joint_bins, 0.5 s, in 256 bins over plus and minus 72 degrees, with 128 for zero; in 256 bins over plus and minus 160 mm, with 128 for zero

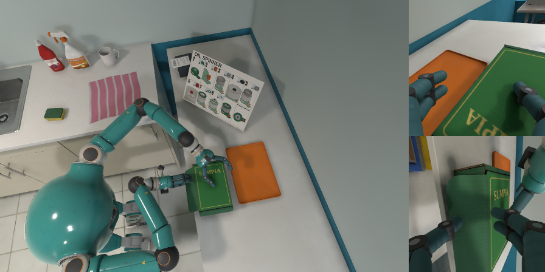R joints 122 31 -69 120 41 -107 100, 508 82 85, 81 13 -57, 57 3 82, 42, tips 0 -29 145, 12 28 147, -12 32 148. L joints 109 74 -68 101 -94 30 -92, 678 87 102, 60 -65 -47, -78 -59 -20, 95, tips 0 61 145, 12 -50 147, -12 -51 147. Torso joints 323. Base. Camera 602 -254 1164, 2 46 -89, 99 -12 -4

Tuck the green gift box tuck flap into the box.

131 128 127 130 131 127 131 81 128 128 128 128 128 128 128 126 128 128 128 127 131 113 126 137 185 128 122 129 128 128 128 128 128 128 126 128 128 128
